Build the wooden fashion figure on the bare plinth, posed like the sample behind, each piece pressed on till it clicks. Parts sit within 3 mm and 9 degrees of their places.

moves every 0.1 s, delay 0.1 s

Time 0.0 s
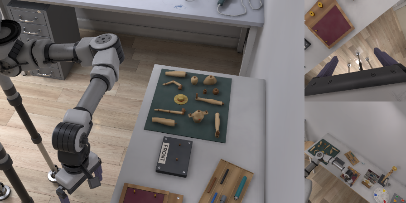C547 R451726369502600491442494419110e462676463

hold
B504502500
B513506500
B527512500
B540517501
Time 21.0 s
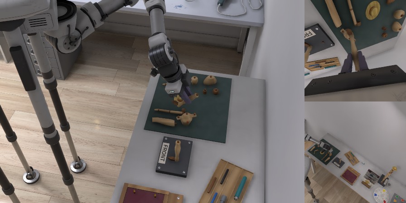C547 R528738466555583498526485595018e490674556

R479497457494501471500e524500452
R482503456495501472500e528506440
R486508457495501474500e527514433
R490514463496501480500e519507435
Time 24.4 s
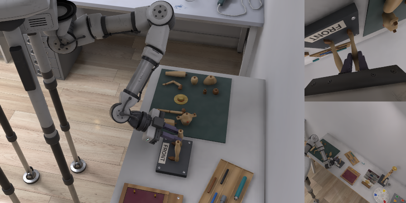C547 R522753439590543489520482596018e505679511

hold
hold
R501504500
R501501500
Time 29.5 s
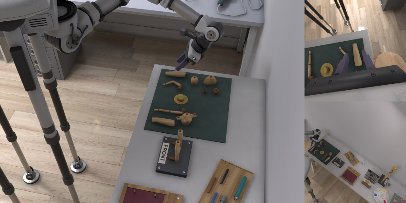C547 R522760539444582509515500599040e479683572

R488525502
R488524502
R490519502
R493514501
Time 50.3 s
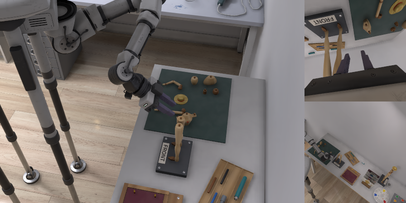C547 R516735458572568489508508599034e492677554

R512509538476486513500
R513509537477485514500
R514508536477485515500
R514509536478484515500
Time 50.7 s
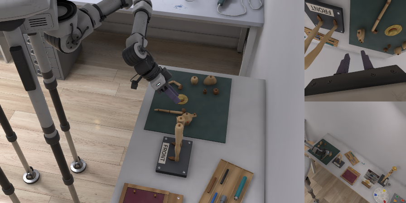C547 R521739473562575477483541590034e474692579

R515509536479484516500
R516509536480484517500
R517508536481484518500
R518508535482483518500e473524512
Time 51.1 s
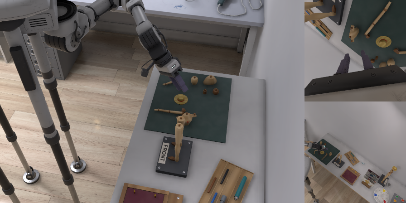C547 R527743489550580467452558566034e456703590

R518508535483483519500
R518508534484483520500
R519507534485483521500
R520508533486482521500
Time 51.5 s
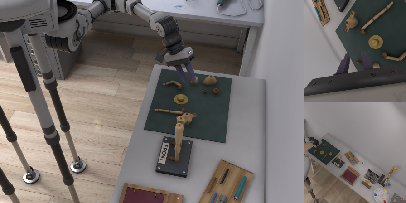C547 R535746504537582457423553536034e450711592

R521508533487482522500
R521508533488483522500
R522508532489483523500
R523509532491483523500
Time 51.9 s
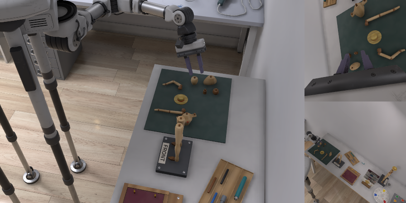C547 R543749518523583448405529505034e453713590

R525510532493486519500
R526511531495489515500
R523512523497493509500
R518512514499497504500
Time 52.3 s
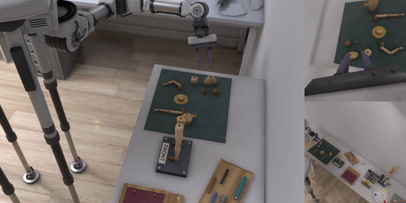C547 R553754531511581443401503485034e461713586

R510511505
R504509500
R501506498
hold
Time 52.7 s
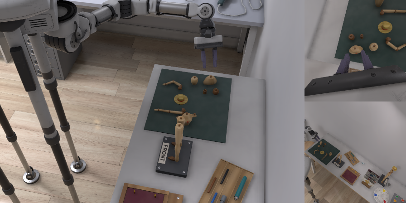C547 R557758533510581443401501483034e463714585

hold
hold
R500500500500499500536
hold
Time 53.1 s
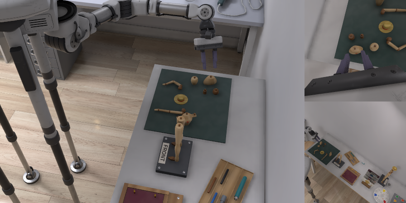C547 R557758533511581443401501483034e463714585

hold
hold
hold
hold
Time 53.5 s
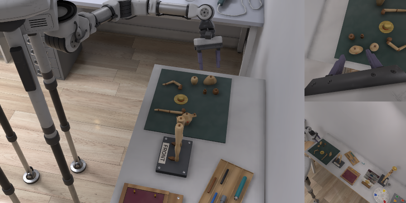C547 R557758533511581443402501483070e463714585

R500501499
R501508496
R502515492
R502519489
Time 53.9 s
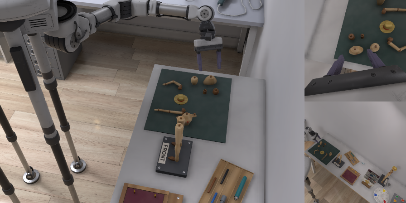C547 R558761531511581443402501483070e463716584

R501520489
R501518491
R501515492
R502512493
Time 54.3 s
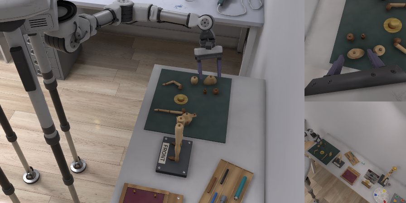C547 R558769527511581443402501483070e464720582

R501510495
R500506497
R500503499
hold
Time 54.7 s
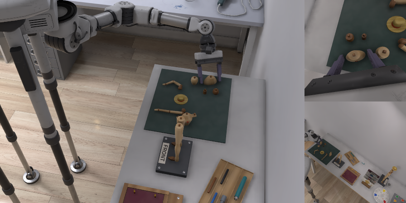C547 R558772526511581443402501483070e465721581

hold
hold
R500500499500500501460
R500500499500500501460
R500500500500500500460
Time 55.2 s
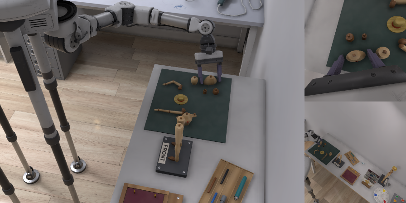C547 R559772526510582443401500483070e465721581

hold
hold
hold
hold
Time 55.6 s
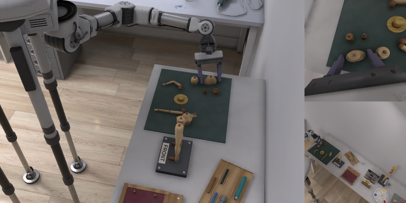C547 R558772526511581443402501483057e465721581

R500500500500500500460
R500500500500500500490
R500500500500500500490
R500500500500500500490
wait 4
R500495500
R500488499
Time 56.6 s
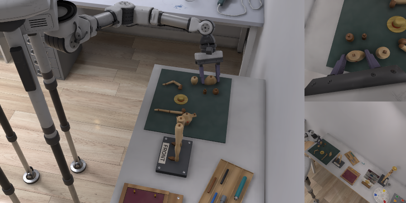C547 R558771526511581443402501483056e465721581

R498478495501499500500
R495470490501497500500
R489466480502492501500
R485465470503487502500
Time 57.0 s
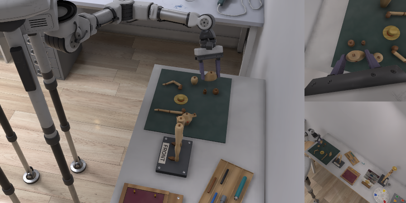C547 R556758519515583446403501475056e464715584

R483467465503483502500
R482468464503480502500e495475507
R481470463502478501500
R482471462502478501500
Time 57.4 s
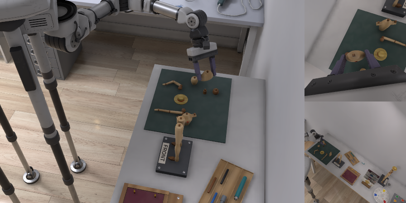C547 R549746506526585455413501451056e462703587

R481473462501478501500
R481473462501478500500
R481474461500478499500e517469486
R480474461500478499500e521469481
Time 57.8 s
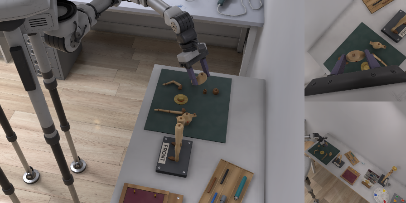C547 R541735490539586466432502427056e467689583

R480475460499478499500e524470477
R480476460498478498500
R480477460498478497500
R480478460498479497500
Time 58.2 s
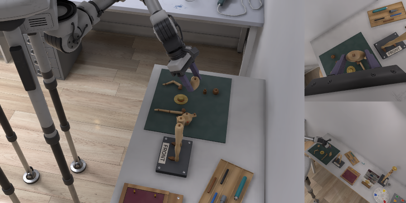C547 R533724473551584479458502409056e478676572

R479478458498482497500
R478479457498486497500
R476481455498491498500e527489450
R476482454499496499500e527501450
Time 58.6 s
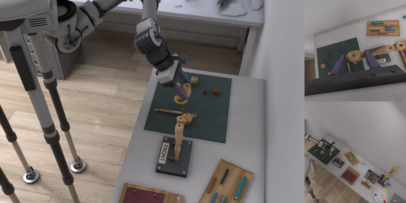C547 R524715454558581487478501402056e490666552

R477485455e521498451
R478488458e514490453
R480492463
R484497471
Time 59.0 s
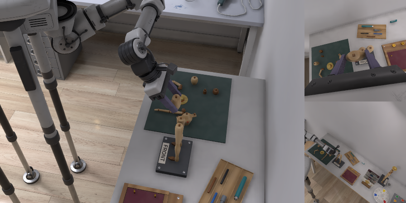C547 R515710436558581488479501402056e497663532

R490504480
R494508489
R497508495
R499506498
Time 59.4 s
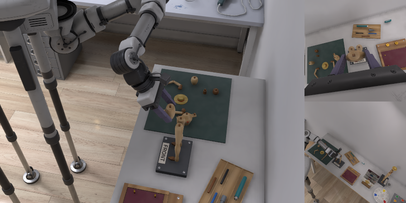C547 R512712430558581488479500402056e499663525

R500504500
R500503501
hold
R500500500
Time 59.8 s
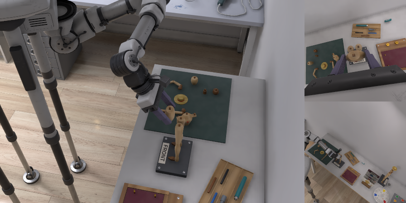C547 R512714430558581488479500402056e499664525

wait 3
R504501499
R509502498
R514503497
R515502497
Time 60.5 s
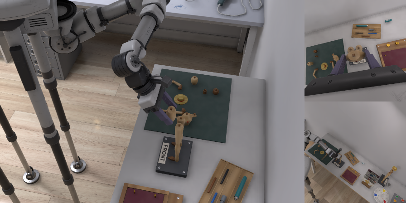C547 R514714430558581488479500402056e499665525

R513502498
R511502498
R507503499
R504502499
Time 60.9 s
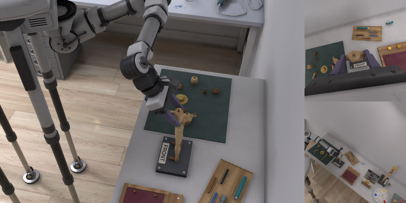C547 R520715429558581488479501402056e500666525

R502503499
R501504500
R500505500
R500505500
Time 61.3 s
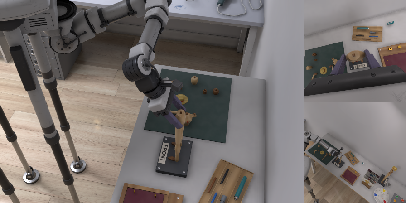C547 R521717429558581488479500402056e500667525

R500506500
R500506500
hold
hold
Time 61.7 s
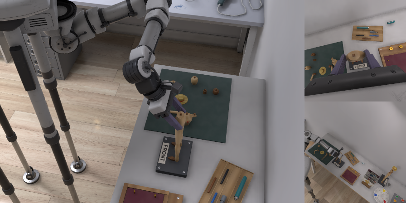C547 R521719429558580488479500402056e500667525

hold
R500503500
R500505500
R500507500
R500508500500500501500
hold
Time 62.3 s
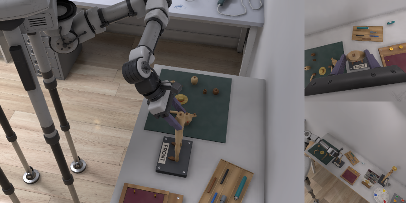C547 R520719429559580487479500402056e500668525

hold
R500505500
R500501500
R500500500
R500498500
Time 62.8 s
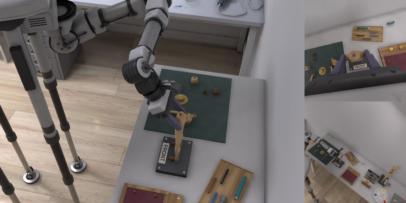C547 R521719429558581487479500402056e500667525

hold
hold
R499498500500500500510
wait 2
R500498500
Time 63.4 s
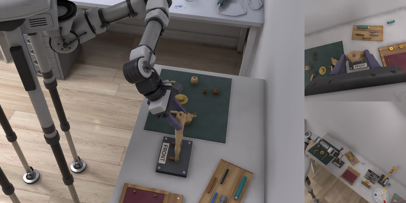C547 R521719429557581488479500402056e500667525

hold
hold
hold
hold
hold
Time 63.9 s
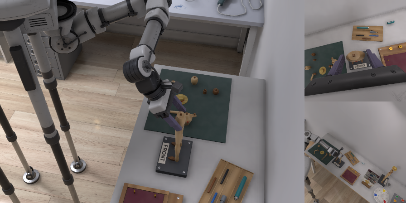C547 R521718429558581488479500402066e500667525

R497498501
R493493502
R486482504
R483474509
R489475524
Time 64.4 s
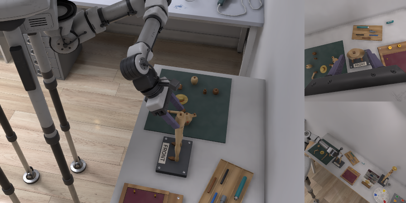C547 R516713430558581487479500402066e498664527

R500484540500500499500
R512497548500501499500
R520509549500502499500
R524517548
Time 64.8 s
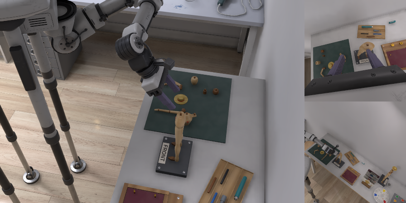C547 R518708446558580487478500403066e492665547

R525520547499501499500
R524522545499502499500
R524524544500502499500
R524526544500501499500
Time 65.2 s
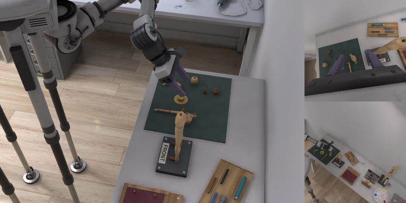C547 R527717466559579484475500403066e483676567

R524527543500501499500
R523528543500502498500
R523529542
R523530542500501499500
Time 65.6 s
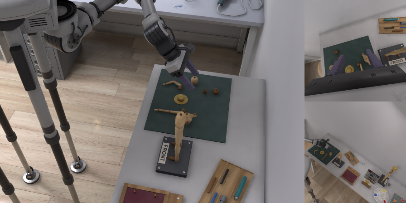C547 R537729485560578483473500404066e471687581

R523531541500501499500
R522532540500502499500
R521533538500502499500
R520534535499501499500
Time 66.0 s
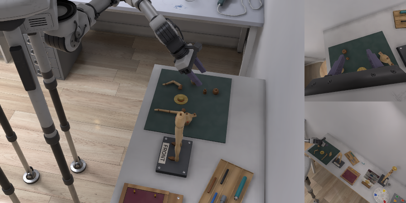C547 R547744504561577481470501405066e460696588

R519533531
R516528522500500499500
R513523513
R509516505
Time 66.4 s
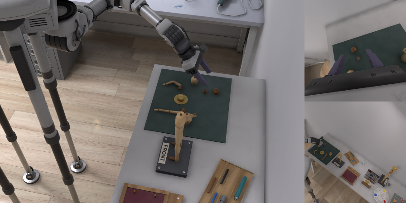C547 R554755513562576481470501405066e456704590

R506510500
R503505499
R501502499
hold
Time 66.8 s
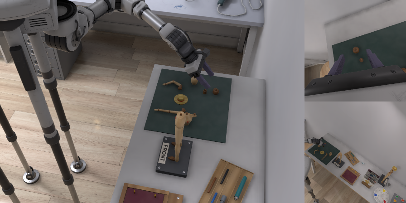C547 R556759514562576481470501405066e457706589

hold
R505507498500501500478
R510514497
R512518496
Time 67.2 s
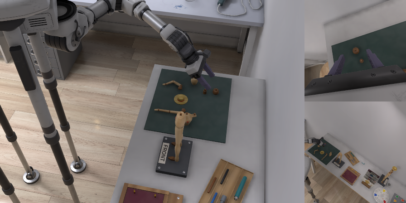C547 R558762513562576480469501405062e459707588

R512518496
R511517496
R509515497
R507511498e507503495
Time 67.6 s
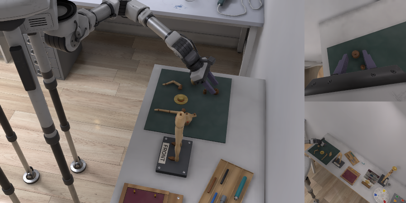C547 R562769512562576480469501405044e462712585

R505508499
R503505498
R502503499
hold
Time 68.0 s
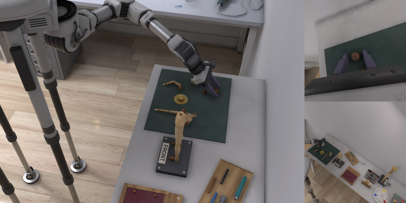C547 R564771511562576480469501405044e464713584

hold
hold
R500500500500500500460
R500500500500500500460
R500500500500500500460
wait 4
R500500500500500500468
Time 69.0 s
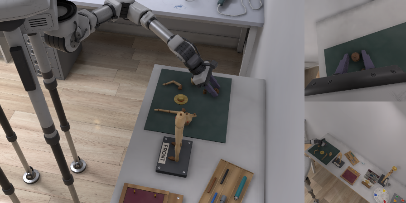C547 R564771511562576480469501405026e464713584

hold
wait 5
R500495500
R499488499
R496477495
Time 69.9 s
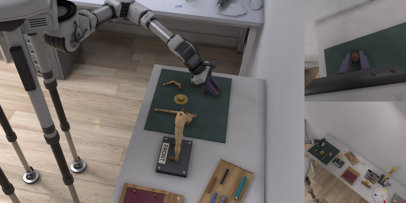C547 R564769511562576480469501405025e464711585

R492469488
R485464477500501500500
R478463467500502500500
R475463462500503500500
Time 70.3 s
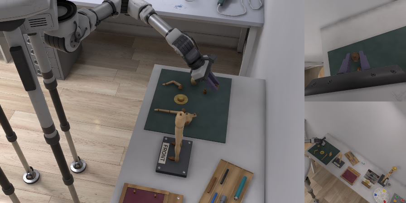C547 R559757504562576480468501405025e466705584

R474464461500503501500e515476491
R474465461500503501500e516476490
R473465460500503500500
R473466460500503500500
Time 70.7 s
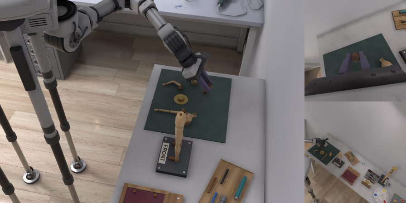C547 R549741488560576477464501407025e473696580

R474466460500504500500
R474467460500504500500
R473468460500503500500
R472468459500503500500
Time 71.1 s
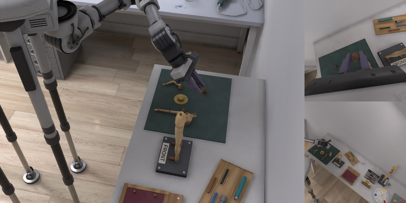C547 R538727471559576475460501408025e481687571

R473468459500503500500
R473469459500503500500
R473470459500503500500
R472471459500503500500
